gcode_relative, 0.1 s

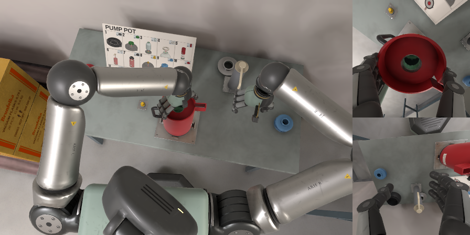R 443 -334 332, 0 0 -100, 15 99 0, 79, tips 0 -49 145, 23 48 147, 0 47 146, -23 47 147. L 465 -70 263, -1 2 -100, 48 -88 -2, 126, tips 0 77 144, 23 -73 146, 0 -77 145, -23 -71 146. Base. Camera 112 -74 1225, 30 1 -95, 4 -100 0

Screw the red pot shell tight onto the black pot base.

T1 G91 G1 X0.0 Y0.0 Z0.0 A0.0 B0.0 C0.0 S78.4
T2 G91 G1 X0.0 Y0.0 Z0.0 A0.1 B0.0 C-11.4 S120.6
